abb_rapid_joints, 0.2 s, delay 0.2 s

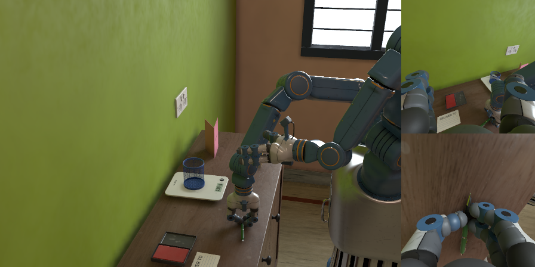R joints -25 81 8 74 140 -43 46, 458 146 816, -1 0 -100, -97 -26 0, 1, tips 0 -13 109, 15 11 112, -15 10 112. L joints 42 -4 -4 146 105 61 -72, 394 301 1191, 94 -32 -14, -32 -95 1, 115, tips 0 72 116, 15 -71 117, -15 -71 117. Torso joints 240. Camera 227 1443 1790, 25 -86 -44, -96 -26 -3
T_ROB_R: MoveAbsJ [-25.3,80.7,8.1,74.2,140.4,-42.5,46.1], vmax, fine, tool0;
T_ROB_R: g_MoveTo 1.0;
T_ROB_R: Set_thumb [0.0,-12.9,108.5];
T_ROB_R: Set_index [15.4,11.3,112.0];
T_ROB_R: Set_middle [-15.0,10.1,112.3];
T_ROB_L: MoveAbsJ [41.6,-3.5,-4.4,146.1,105.1,61.4,-71.6], vmax, fine, tool0;
T_ROB_L: g_MoveTo 114.6;
T_ROB_L: Set_thumb [0.0,72.0,115.6];
T_ROB_L: Set_index [15.2,-70.7,117.3];
T_ROB_L: Set_middle [-15.2,-70.7,117.3];
Set_torso [239.8];

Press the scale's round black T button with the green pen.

T_ROB_R: MoveAbsJ [-25.3,80.8,8.1,74.2,140.4,-42.4,46.2], vmax, fine, tool0;
T_ROB_R: g_MoveTo 0.0;
T_ROB_R: Set_thumb [0.0,-9.4,106.1];
T_ROB_R: Set_index [15.4,7.8,109.9];
T_ROB_R: Set_middle [-15.0,6.1,110.8];
